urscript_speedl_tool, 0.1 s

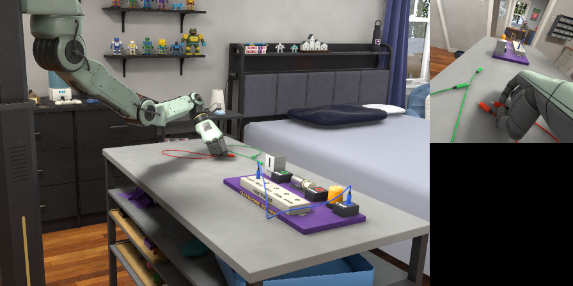R 47 528 1872, 37 93 9, 24 0 -97, 0, tips 20 42 128, 26 65 131, 8 53 76, -14 50 69. Base. Camera 536, 1 24 97, 100 -2 0

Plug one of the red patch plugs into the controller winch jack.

speedl(in_tool([0.009, -0.001, -0.023, 0.00, 0.00, 0.00]), a=5)
rq_move(255)
set_thumb([0.000, 0.000, 0.000])
set_index([0.000, 0.000, 0.000])
set_middle([0.000, 0.000, 0.000])
set_ring([0.000, 0.000, 0.000])
set_base([0.000, 0.000, 0.00])
